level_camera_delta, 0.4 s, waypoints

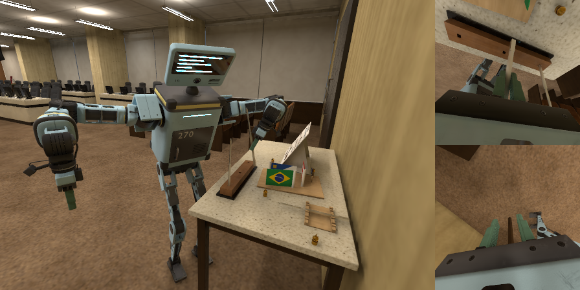R -487 408 603, 0 100 0, -59 1 81, 38. L 197 354 1063, -39 91 12, -29 0 -96, 11. Base. Camera 568, 1 31 95, 100 -2 0

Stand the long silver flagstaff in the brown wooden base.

R500501500500500500500 L451540542507497522496
